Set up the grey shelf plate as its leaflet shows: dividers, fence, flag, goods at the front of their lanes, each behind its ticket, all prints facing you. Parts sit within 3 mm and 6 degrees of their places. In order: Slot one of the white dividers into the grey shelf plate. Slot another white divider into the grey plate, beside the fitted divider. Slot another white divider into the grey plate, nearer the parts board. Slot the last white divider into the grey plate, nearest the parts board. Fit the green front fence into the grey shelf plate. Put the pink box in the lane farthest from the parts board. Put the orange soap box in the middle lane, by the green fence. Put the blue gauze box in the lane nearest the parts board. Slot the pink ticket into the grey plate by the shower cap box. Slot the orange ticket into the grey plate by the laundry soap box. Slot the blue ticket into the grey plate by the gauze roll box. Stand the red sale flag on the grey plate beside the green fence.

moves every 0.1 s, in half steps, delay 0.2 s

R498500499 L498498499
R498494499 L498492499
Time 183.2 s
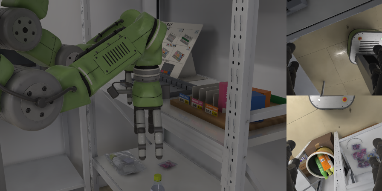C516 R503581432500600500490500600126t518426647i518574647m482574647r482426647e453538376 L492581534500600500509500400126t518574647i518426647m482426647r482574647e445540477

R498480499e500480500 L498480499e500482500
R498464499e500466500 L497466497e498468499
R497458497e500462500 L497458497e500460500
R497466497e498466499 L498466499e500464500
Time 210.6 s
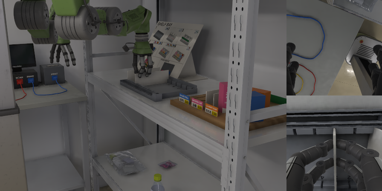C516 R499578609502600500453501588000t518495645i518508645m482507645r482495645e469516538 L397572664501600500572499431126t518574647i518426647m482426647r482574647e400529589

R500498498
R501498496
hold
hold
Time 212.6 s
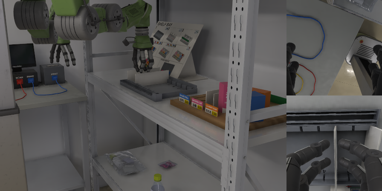C516 R500570608502600500452501588014t518485646i518515646m482515647r482486646e469513537 L397572664501600500572499431126t518574647i518426647m482426647r482574647e400529589

R554496429
R564496418498500500500
R564496416
R564496416
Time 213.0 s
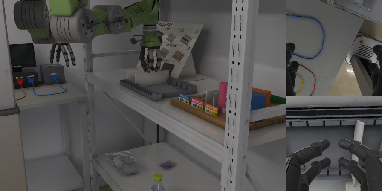C516 R512569594502600500453501588014t518485647i518515646m482515647r482485646e472515528 L397572663501600500572499431126t518574647i518426647m482426647r482574647e400528589

R564496416498500500500
R564498416496500499500
R564498418
R564496416
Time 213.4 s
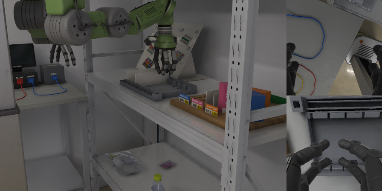C516 R524568578501600499453501588014t518485647i518515646m482515647r482485646e474516520 L397572663501600500572499431126t518574647i518426647m482426647r482574647e400529589

R564496416e522512471 Le500498500
R564496416498500498500
R564496416496500497500
R564496416
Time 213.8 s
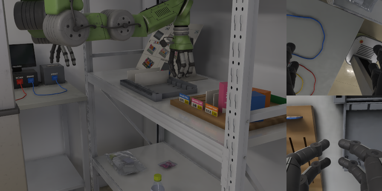C516 R539568560502600498452502588014t518485647i518515646m482515647r482485646e479518513 L397572664501600500572499431126t518574647i518426647m482426647r482574647e400528589

R564496416
R564496418
R559496425
R549500436498500498500
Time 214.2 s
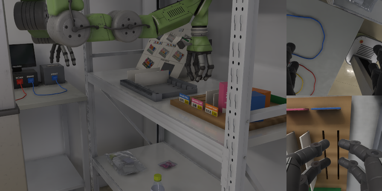C516 R555567540502600497453504588014t518485647i518515646m482515647r482485646e486518506 L397572663501600500572499431126t518574647i518426647m482426647r482574647e400528589

R530508458
R515514478498500500500
R505510491
hold
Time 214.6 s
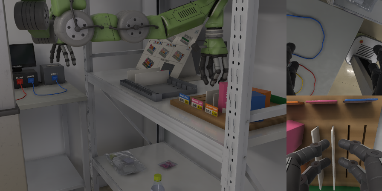C516 R562568531502600496452504588014t518485647i518515646m482515647r482485646e490518504 L397572663501600500572500431126t518574647i518426647m482426647r482574647e400528589

hold
hold
hold
hold
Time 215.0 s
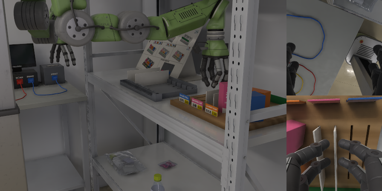C516 R563569530502600496452505588014t518485647i518515646m482515647r482485646e491519504 L397572663501600500572500431126t518574647i518426647m482426647r482574647e400528589

R500516500
R500530500498500498500
R500532500
R498528500t500503500i500498500m500497500r500502500
R498518498t500505500i500496500m500495500r500504500
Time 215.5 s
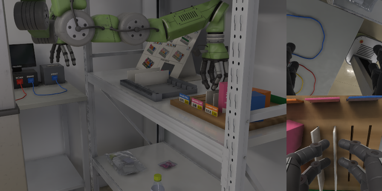C516 R563573530503600495453506588014t518485647i518515646m482515647r482485646e491521504 L397572663501600500572500431126t518574647i518426647m482426647r482574647e400528589

R498508498t500505500i500495500m500495500
Rt500505500i500495500m500495500r500504500
R498500498t500505500i500495500m500495500r500504500
Rt500505500i500495500m500495500r500504500
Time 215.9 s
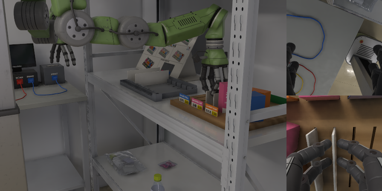C516 R563577531503600495453506588006t518490647i518512646m482511647r482488646e490523504 L397572663501600500572500431126t518574647i518426647m482426647r482574647e400528589

Rt500500499i500499500m500500499r500504501
Rt500508496i500489495m500488495r500510496
Rt500521488i500471483m500470483r500527484
R498496498t500532479i500458468m500457468r500540468
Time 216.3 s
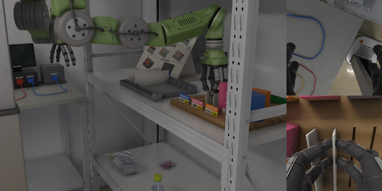C516 R563577531503600495452506588001t518492647i518509647m482509647r482492647e490523504 L397572663501600500572500431126t518574647i518426647m482426647r482574647e400528589

R498480498502500502500t500533476i500456464m500456463r500542464
R498464498t500533477i500457465m500456464r500542466
R495462503r500541466
R484470510t500532478
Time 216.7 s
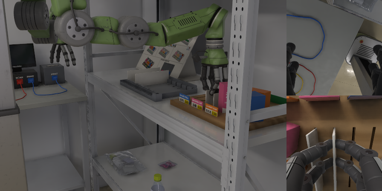C516 R563576531502600495452505588000t518494646i518507646m482507646r482494646e491522504 L397572663501600500572500431126t518574647i518426647m482426647r482574647e400528589

R468482528
R453490544
R439494558
R432494567e465504519
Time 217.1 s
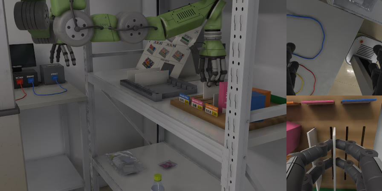C516 R560569534502600495452505588000t518494646i518507646m482507646r482494645e489519505 L397572663501600500572500431126t518574647i518426647m482426647r482574647e400528589

R428494571e467502520
R428494571e469498520
R430494569
R430496569
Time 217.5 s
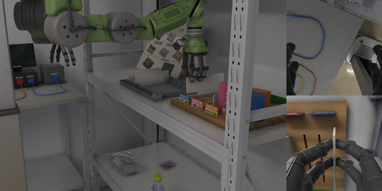C516 R544568550503600495452506588000t518494646i518507646m482507646r482494645e479519510 L397572663501600500572500431126t518574647i518426647m482426647r482574647e400528589

R430496569
R430494569
R428494569
R430494567
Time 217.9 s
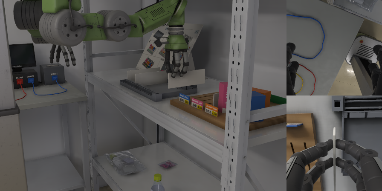C516 R531568564503600495453506588000t518494646i518507646m482507646r482494645e475518513 L397572663501600500572500431126t518574647i518426647m482426647r482574647e400528589

R442500557
R454506542
R472518524
R487526508
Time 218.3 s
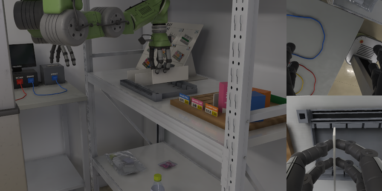C516 R515567580503600495452506588000t518494646i518507646m482507646r482494645e470516520 L397572664501600500572500431126t518574647i518426647m482426647r482574647e400528589

R496516501
R498504498
hold
hold
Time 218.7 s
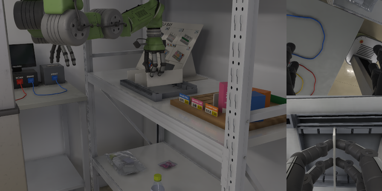C516 R512571582502600495452505588000t518494646i518507646m482507646r482494645e469517521 L397572663501600500572500431126t518574647i518426647m482426647r482574647e400528589

hold
R503502496504500499500
R506504497506500499500
R505504497506500501500
R502502498504500501500
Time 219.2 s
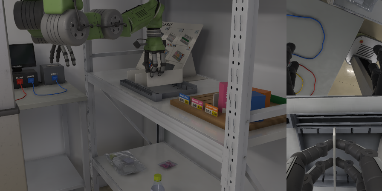C516 R512572582503600497452504588000t518494646i518507646m482507646r482494645e469518520 L397572664501600500572499431126t518574647i518426647m482426647r482574647e400528589

R502504498
R500506498
R498508498
R498508498
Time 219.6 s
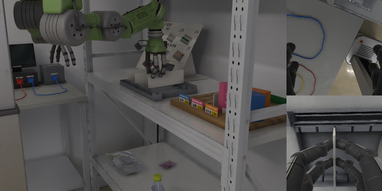C516 R513573583502600499453502588000t518494646i518507646m482507646r482494645e469519519 L397572663501600500572500431126t518574647i518426647m482426647r482574647e400528589

R498508498
R499508496
R499508496
R500508498
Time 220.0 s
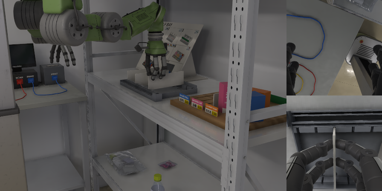C516 R513575583502600499452502588000t518494646i518507646m482507646r482494645e469520519 L397572664501600500572499431126t518574647i518426647m482426647r482574647e400528589

R500508498
R499508496
R499508496
R498506498
